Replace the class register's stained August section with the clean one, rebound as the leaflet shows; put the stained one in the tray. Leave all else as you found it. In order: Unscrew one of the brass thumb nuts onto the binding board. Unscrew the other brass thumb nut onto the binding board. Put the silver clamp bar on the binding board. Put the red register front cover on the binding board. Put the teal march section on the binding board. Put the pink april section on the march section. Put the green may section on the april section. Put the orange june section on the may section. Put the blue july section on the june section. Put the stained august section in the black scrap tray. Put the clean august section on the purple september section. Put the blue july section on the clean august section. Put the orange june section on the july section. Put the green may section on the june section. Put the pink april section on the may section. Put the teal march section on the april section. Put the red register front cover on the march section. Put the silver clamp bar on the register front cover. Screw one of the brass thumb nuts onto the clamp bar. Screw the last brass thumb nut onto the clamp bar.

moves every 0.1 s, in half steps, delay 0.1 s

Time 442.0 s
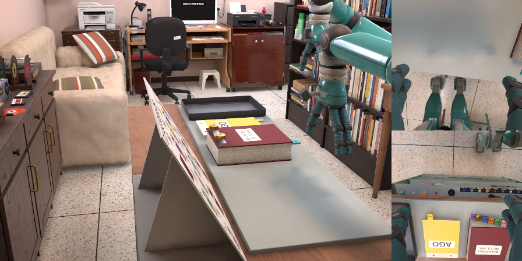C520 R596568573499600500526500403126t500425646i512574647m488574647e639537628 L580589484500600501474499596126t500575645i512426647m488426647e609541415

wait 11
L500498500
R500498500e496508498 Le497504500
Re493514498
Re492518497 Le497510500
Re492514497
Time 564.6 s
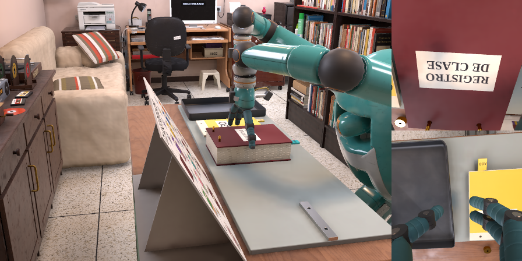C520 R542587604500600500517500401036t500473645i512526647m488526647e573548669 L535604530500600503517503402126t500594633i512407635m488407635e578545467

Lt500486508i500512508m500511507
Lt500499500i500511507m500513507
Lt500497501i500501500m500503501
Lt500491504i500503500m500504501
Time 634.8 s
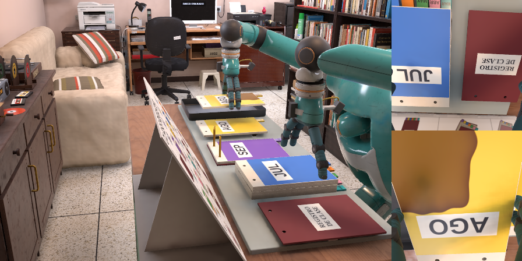C520 R531597596500600500514500401126t500419642i512581642m488582642e564552663 L562593462500600500517500401126t500592635i512410636m488410636e624546422

R482518602
R483520601
R484526593
R487532581503498500500
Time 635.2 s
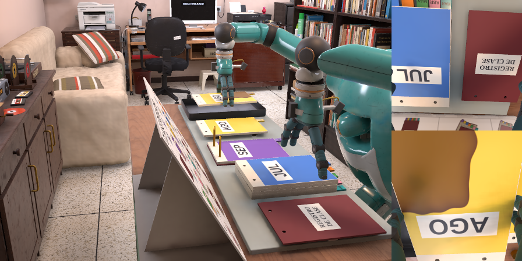C520 R527602619500600500515500401126t500419642i512581642m488582642e578552673 L562593462500600500517500401126t500592635i512410636m488410636e624546422

R492542551
R497548521
R498540504500500500500
R500526500t500508504i500496502m500495503
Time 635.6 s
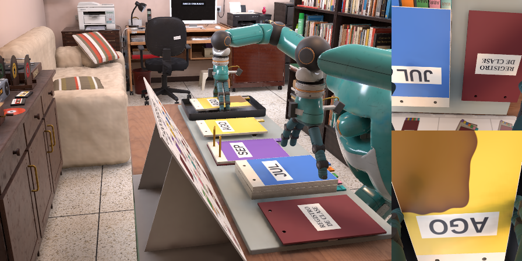C520 R525611631500600500516500401126t500419642i512581642m488582642e584551677 L562593462500600500517500401126t500592635i512410636m488410636e624546422

R500512500
hold
hold
hold
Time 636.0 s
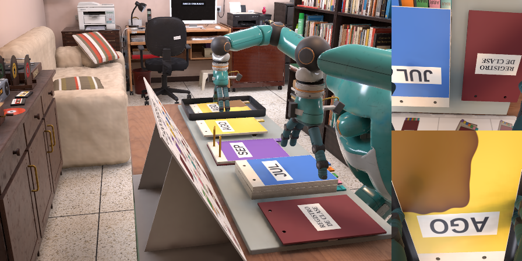C520 R525614631500600500516500401126t500419642i512582642m488583642e584552677 L562593462500600500517500401126t500592635i512410636m488410636e624546422

Rt500503501i500498501m500497501
Rt500500499i500499500m500499500
Rt500498499i500502499m500502499
Rt500498499i500503498m500503498
Rt500495497i500505497m500505497
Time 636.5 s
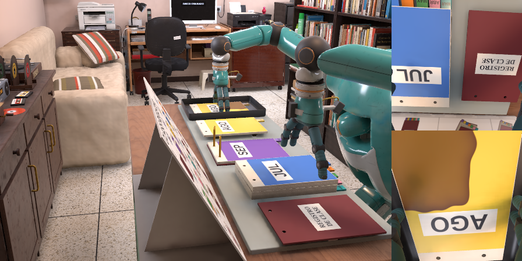C520 R525614631500600500516500401126t500419641i512582641m488583642e584552677 L562593462500600500517500401126t500592635i512410636m488410636e624546422

R500498500t500496497i500502499m500503498
R500488500m500501499
R501476499t500498499
R501466499
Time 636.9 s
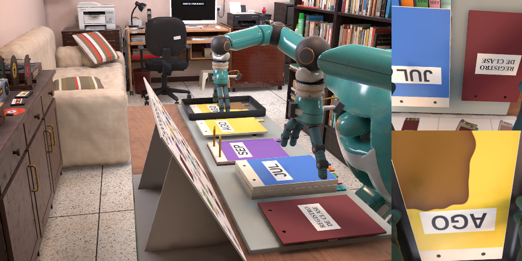C520 R525614631500600500516500401126t500414639i512586639m488587639e584551677 L562593462500600500517500401126t500592635i512410636m488410636e624546422

R499460499
R500464500i500501500
R500474500
hold
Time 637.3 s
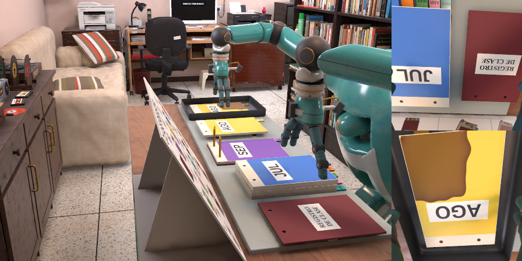C520 R525605630500600500516500401126t500413638i512586640m488586639e584551676 L562593462500600500517500401126t500592635i512410636m488410636e624546422

hold
R500500500
hold
R500500497t500497498i500502498m500503498
R502502485t500496496i500504496m500504496
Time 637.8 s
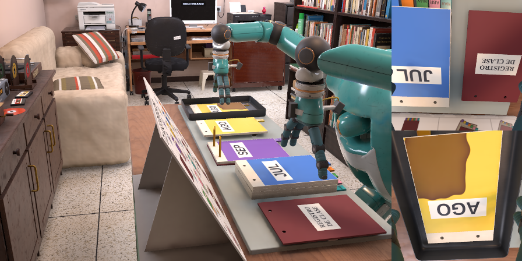C520 R525604631500600500516500401126t500413638i512587640m488586639e584551676 L562593462500600500517500401126t500592635i512410636m488410636e624546422

R504502469t500496497m500504497
R507502448
R509502430
R510504416
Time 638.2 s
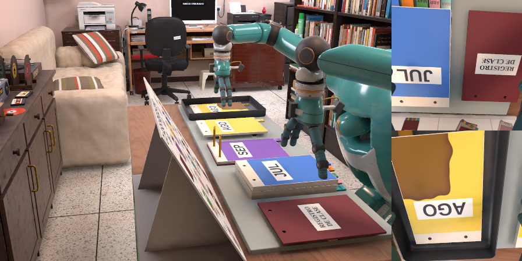C520 R526604622500600500516500401126t500408635i512590636m488591636e580552675 L562593462500600500517500401126t500592635i512410636m488410636e624546422

R511504407e444510464
R511504404e440504454
R512504403499498501500
R514504404
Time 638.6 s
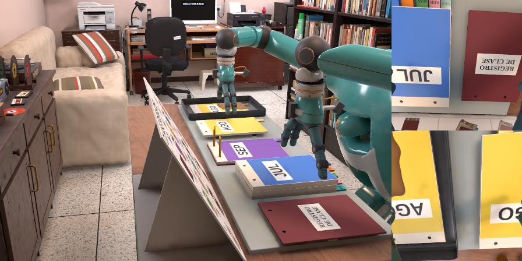C520 R529605602500600501516501401126t500408635i512590636m488591636e568554667 L562593462500600500517500401126t500592635i512410636m488410636e623546422

R513504407
R510506416
R509508427499498499500
R507510448
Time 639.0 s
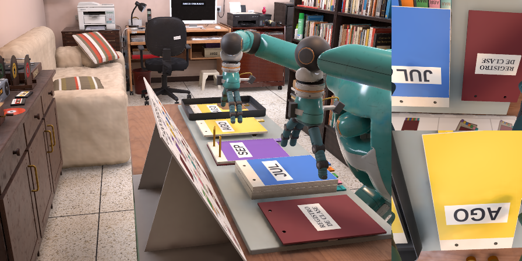C520 R531606582500600500517501401126t500408635i512590636m488591636e555556655 L562593462500600500517500401126t500592635i512410636m488410636e623546422

R503512468
R502508485
hold
hold
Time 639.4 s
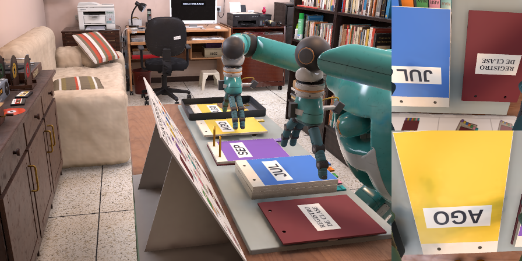C520 R532608576500600500518500402126t500408635i512590636m488591636e551558648 L562593462500600500517500401126t500592635i512410636m488410636e623546422

hold
R499514501
R500526500
R500530500500502500500
R500526500
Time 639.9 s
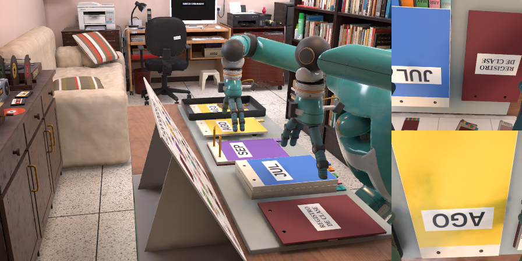C520 R532610576500600500518500402126t500408635i512590636m488591636e551559648 L562593462500600500517500401126t500592635i512410636m488410636e624546422

R500514500
hold
hold
Rt500510507i500492506m500490507
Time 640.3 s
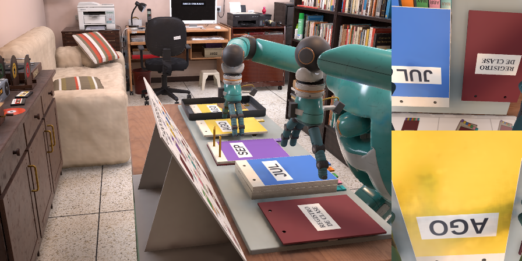C520 R532614576500600500517500401126t500408635i512590636m488591636e550561649 L562593462500600500517500401126t500592635i512410636m488410636e624546422

Rt500514509i500489508m500487509
Rt500514509i500488508m500487509
Ri500488507m500493504
Rt500501500i500499500m500496501
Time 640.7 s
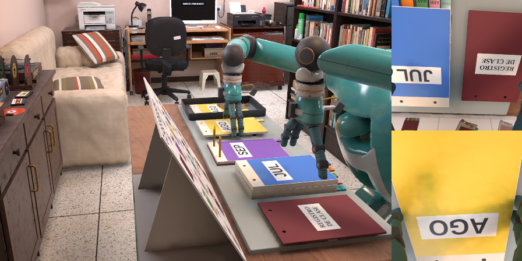C520 R532614576500600500517500401126t500418642i512582642m488582643e550561649 L562593462500600500517500401126t500592635i512410636m488410636e624546422

Rt500504501i500498500m500494502
Rt500507503i500497501m500493503
Ri500496502
Rt500508503i500495502m500492503
Rt500508503
R500502500
Rm500492504
R500496500
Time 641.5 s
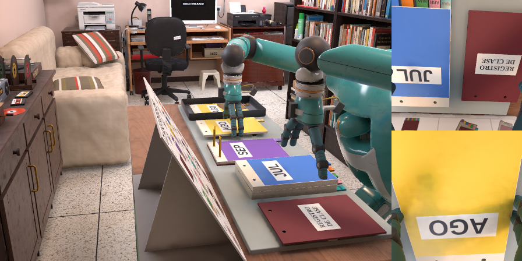C520 R532614576500600500517500401126t500419642i512581642m488581642e550561649 L562593462500600500517500401126t500592635i512410636m488410636e624546422

R500488500
R500480500
R500472500e503480497
R503456492
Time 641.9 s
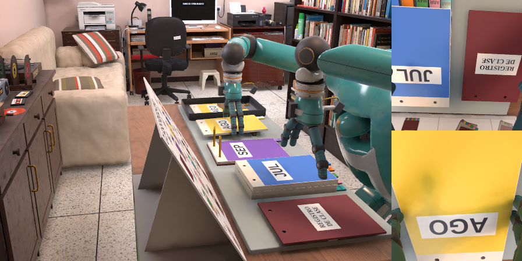C520 R532612576500600500517500401126t500419642i512581642m488581643e550560649 L562593462500600500517500401126t500592635i512410636m488410636e624546422

R512440478
R528442453
R545460427
R556478409
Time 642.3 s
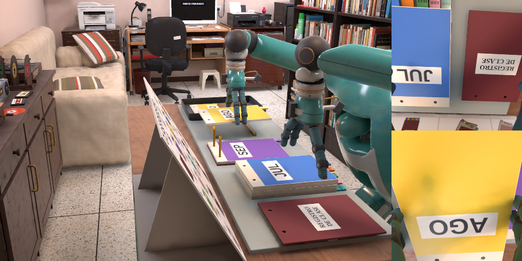C520 R535601571500600500517500401126t500419642i512581642m488581643e549555644 L562593462500600500517500401126t500592635i512410636m488410636e623546422

R560488405500502500500
R562490407e478480407
R560490408
R556492409
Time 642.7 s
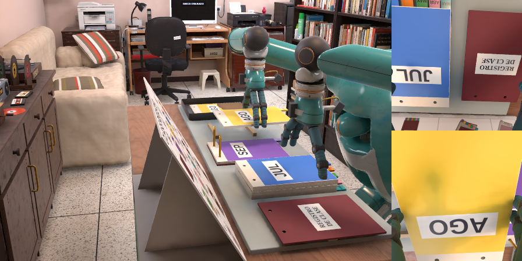C520 R548597551500600500516500401126t500419642i512581642m488581643e542552625 L562593462500600500517500401126t500592635i512410636m488410636e623546422

R548496413499502499500
R523496433
R491500463
R478502488
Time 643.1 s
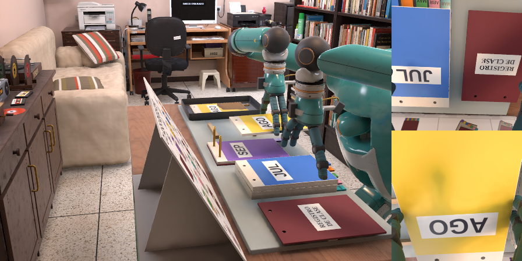C520 R557596533500600500515500401126t500419642i512581642m488581643e541550605 L562593461500600500517500401126t500592635i512410636m488410636e624546422

R486502499
hold
Rt500508504m500493503
hold
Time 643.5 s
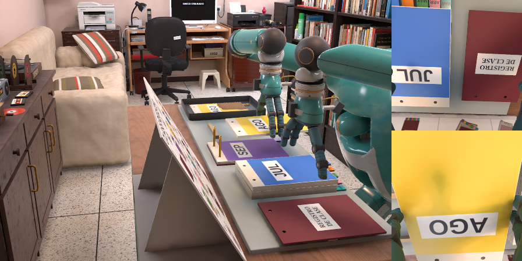C520 R554597531500600500515500401126t500419642i512581642m488581643e540551604 L562593462500600500517500401126t500592635i512410636m488410636e624546422

R493498498
R478498496
R462498494
R451498493
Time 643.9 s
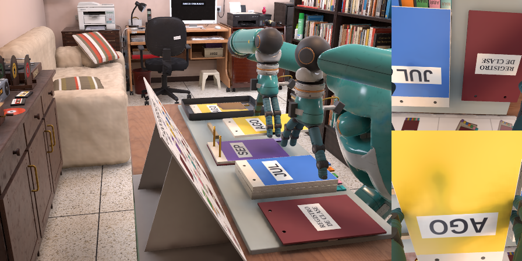C520 R551596531500600500515500401126t500419642i512581642m488581643e540551604 L562593462500600500517500401126t500592635i512410636m488410636e624546422

R451498493501498501500e500500494
R461500495e501496499
R476500497
R490504498
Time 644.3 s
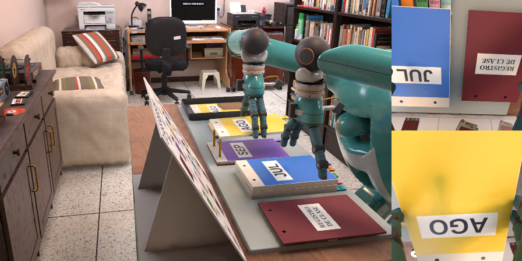C520 R541597529500600500516500401126t500419642i512581642m488581643e540551603 L562593462500600500517500401126t500592635i512410636m488410636e623546422

R497508500
R500510500
R500506500
hold
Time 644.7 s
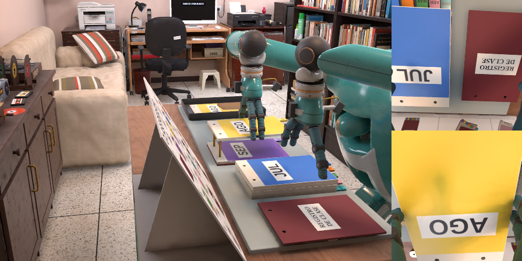C520 R541598529500600500516500401126t500419642i512581642m488581643e540552603 L562593462500600500517500401126t500592635i512410636m488410636e624546422

hold
hold
R501494501
R503492503
R501498501
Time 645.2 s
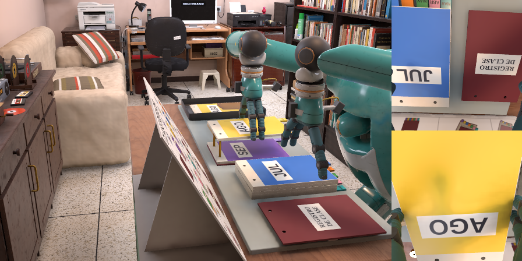C520 R541598529500600500516500401126t500419642i512581642m488581643e540552603 L562593462500600500517500401126t500592635i512410636m488410636e624546422

R501506501
R500506500
R500502500
R500500500
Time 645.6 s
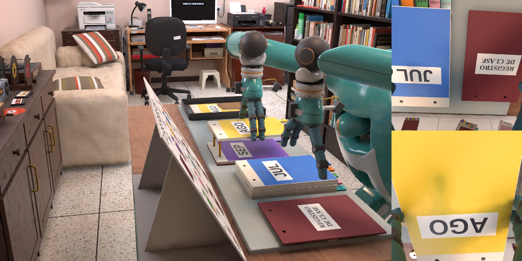C520 R541598530500600500516500401126t500419642i512581642m488581643e540552604 L562593462500600500517500401126t500592635i512410636m488410636e623546422

hold
R500502500
R500514500
R500528500
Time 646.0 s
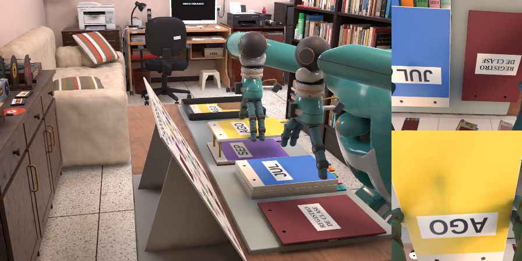C520 R541599530500600500516500401126t500419642i512581642m488581643e540553604 L562593462500600500517500401126t500592635i512410636m488410636e623546422

R500536500
R500540500
R500540500
R500540500
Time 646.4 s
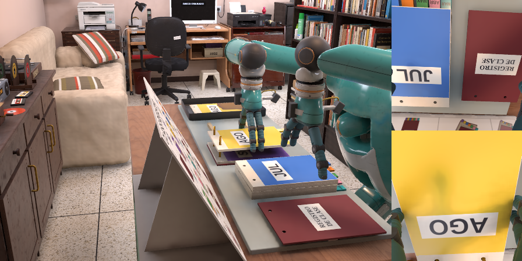C520 R541606530500600500516500401126t500419642i512581642m488581643e539557604 L562593462500600500517500401126t500592635i512410636m488410636e623546422

R501534501
R501524501
R500512500
hold
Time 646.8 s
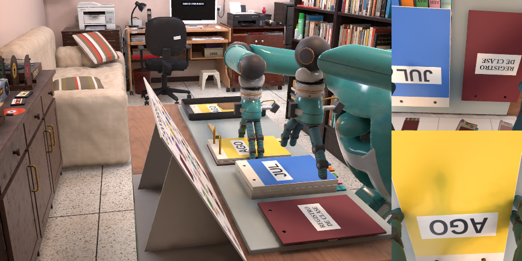C520 R541614530500600500516500401126t500419642i512581642m488581643e538561605 L562593462500600500517500401126t500592635i512410636m488410636e623546422

hold
Rt500504502i500497501m500497501
Rt500501500i500500501m500500501
Rt500499499i500502499m500501499
Rt500497498i500503498m500502498
Rt500496497i500504497m500503497
Rt500492494i500508494m500509493
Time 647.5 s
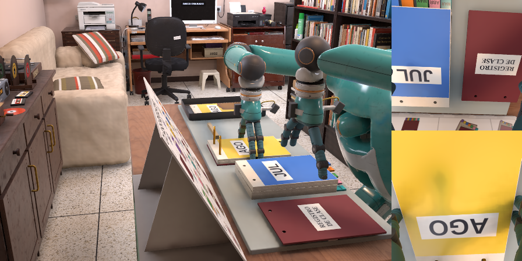C520 R541614530500600500516500401126t500416640i512584641m488583641e538561605 L562593462500600500517500401126t500592635i512410636m488410636e624546422

Rt500493495i500506496
Rm500505496
R500498500m500501499
R500490500
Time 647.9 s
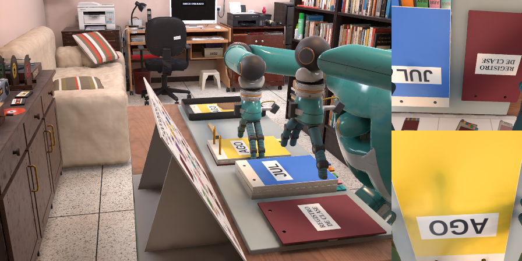C520 R541614530500600500516500401126t500409635i512590636m488591635e538561605 L562593462500600500517500401126t500592635i512410636m488410636e623546422

R500480500 L500500503
R500470500e503480500 L496506514
R500464506e504472504 L493512531
R498458531 L489520550
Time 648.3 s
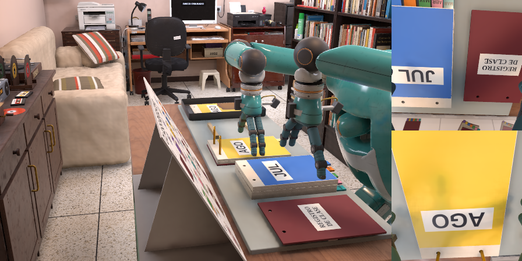C520 R541609530500600500516500401126t500409635i512590636m488591636e539559604 L561594464500600500517500401126t500592635i512410636m488410636e623546422

R500454559 L485526564501500501500
R500464584 L485530570503498500500
R501472594 L487530566
R500476599 L490528549
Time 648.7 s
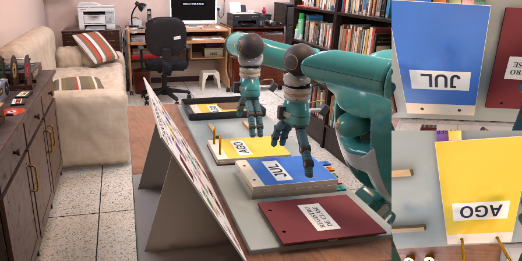C520 R541601544499600500516500401126t500409635i512590636m488591636e540554616 L558600478500600501518501402126t500592635i512410636m488410636e614547426

R499476598501498499500 L494522529
R501476596e533490594 L496512514501500501500
R502478598e542484591
R500476599
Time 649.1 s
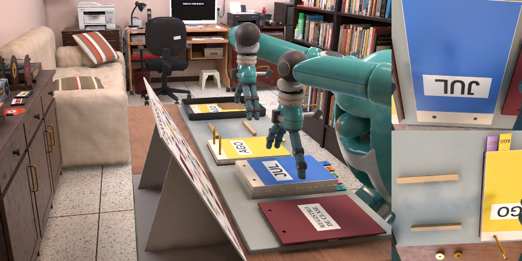C520 R541596566499600500517500401126t500409635i512590636m488591636e546552637 L557604483500600501518501402126t500592635i512410636m488410636e608548429

R499476598
R499478598
R499478598
R501480591
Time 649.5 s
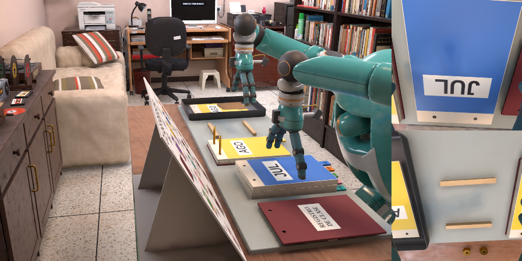C520 R541591585500600500517500401126t500409635i512590636m488591636e558550656 L557604483500600502518502402126t500592635i512410636m488410636e609548429

R500482578501498499500
R500486559
R498490540
R499496520
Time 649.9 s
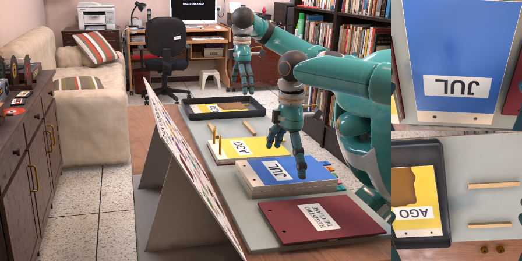C520 R541587603500600500518500402126t500409635i512590636m488591636e571549668 L557604483500600502518502402126t500592635i512410636m488410636e609548429

hold
R500500500
hold
L500502500
L500512500
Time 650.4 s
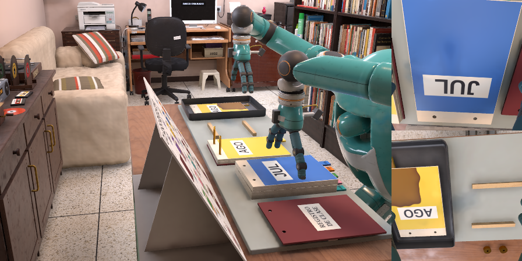C520 R541587604500600501518501402126t500409635i512590636m488591636e572549669 L557604483500600502518502402126t500592635i512410636m488410636e609548429

L500524500
L500528500
L500524500
L500514500
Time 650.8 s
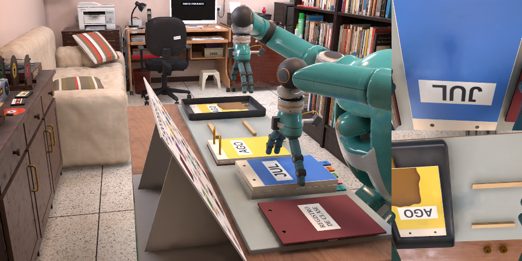C520 R541587604500600501518501402126t500409635i512590636m488591636e572549669 L557608483500600501518501402126t500592635i512410636m488410636e608550428

hold
hold
hold
Lt500490507i500508506m500509506
Lt500487509i500512508m500512508
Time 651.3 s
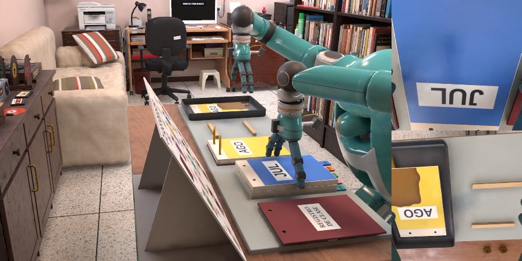C520 R541587604500600501518501402126t500409635i512590636m488591636e572549669 L557610483500600501518501402126t500592635i512410636m488410636e608551428

Lt500487509i500512508m500512508
Lt500491505i500511506m500511506
Lt500498500i500500499m500500499
Lt500495501i500502500m500501499
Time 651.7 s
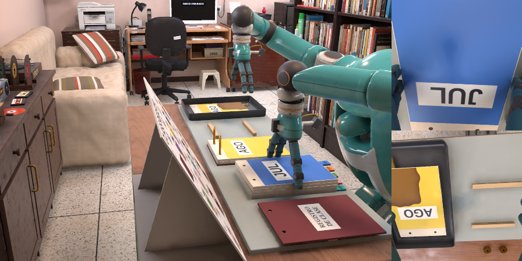C520 R541587604500600501518501402126t500409635i512590636m488591636e572549669 L557609483500600501518501402126t500582642i512419643m488419643e608551428

Lt500493503i500503501m500502501
Lt500492503i500505502m500505502
L500500500t500493503i500506503
Lm500506503
Li500506503
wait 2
L500498500
L501488501
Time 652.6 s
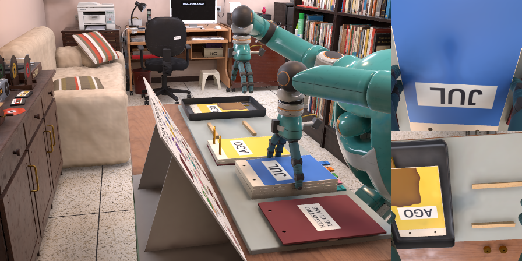C520 R541587604500600501518501402126t500409635i512590636m488591636e572549669 L557609483500600502518502402126t500581642i512419642m488419642e608551428

L500470506
L499456523e491472517
L500450548e476470527
L502456574e460474539
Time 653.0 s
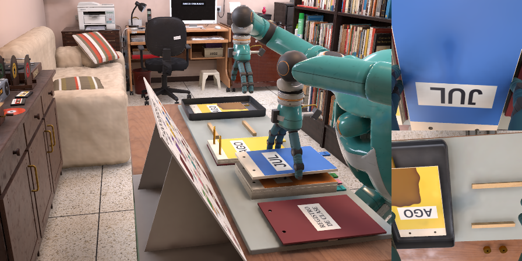C520 R541587604500600501518501402126t500409635i512590636m488591636e572549669 L557604485500600502518502402126t500581642i512419642m488419643e607548430

L501472591500502500500
L503486599
L505490601
L503492599
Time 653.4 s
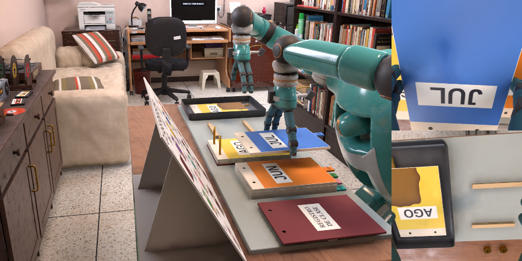C520 R541587604500600501518501402126t500409635i512590636m488591636e572549669 L558597504500600501517501401126t500581642i512419642m488419643e597543440

L502492601500502500500
L499492595e462472574
L494492583501502501500e478458571
L484496557e486470553
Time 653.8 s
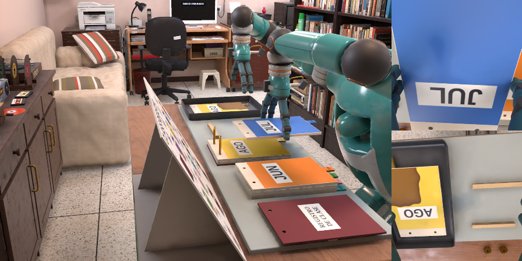C520 R541587604500600501518501402126t500409635i512590636m488591636e572549669 L558596528500600501516501401126t500581642i512419642m488419643e586539456

L473500524e490492528
L474504501e494504508
hold
hold
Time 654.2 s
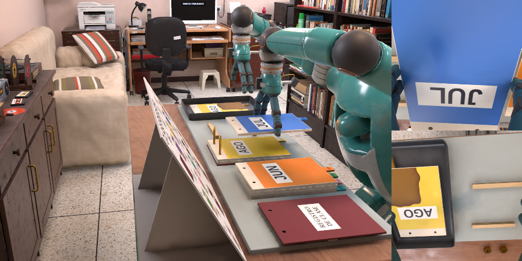C520 R541587604500600501518501402126t500409635i512590636m488591636e572549669 L554596533500600501516501401126t500581642i512419642m488419643e584536464

hold
L485500495
L468500491
L455502489
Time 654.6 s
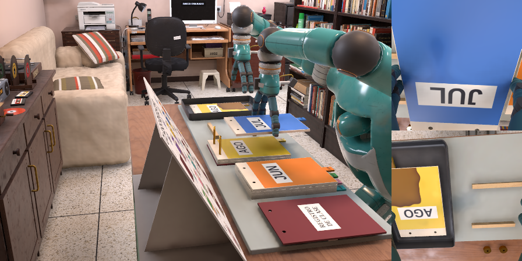C520 R541587604500600501518501402126t500409635i512590636m488591636e572549669 L552596532500600502516502401126t500581642i512419642m488419643e584536464

L448502487
L455502489500502500500
L469502493
L483504496
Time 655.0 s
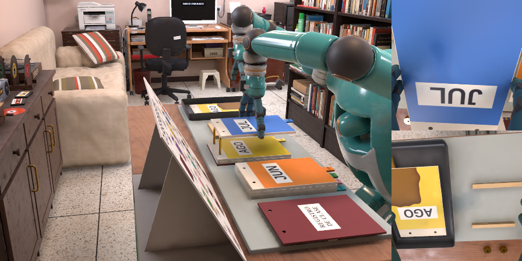C520 R541587604500600501518501402126t500409635i512590636m488591636e572549669 L542596530500600502515502401126t500581642i512419642m488419643e582539466

L494506500
L500508500
L500508500
L500504500m500504502
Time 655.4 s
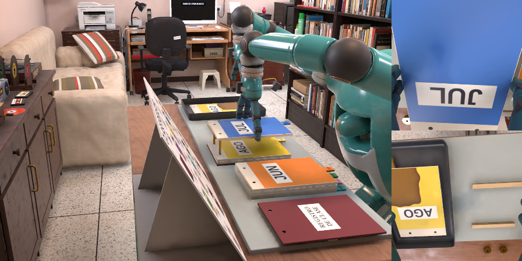C520 R541587604500600501518501402126t500409635i512590636m488591636e572549669 L540598530500600502515502401126t500581642i512419642m488419643e581540466

hold
hold
hold
L500512500
L500526500
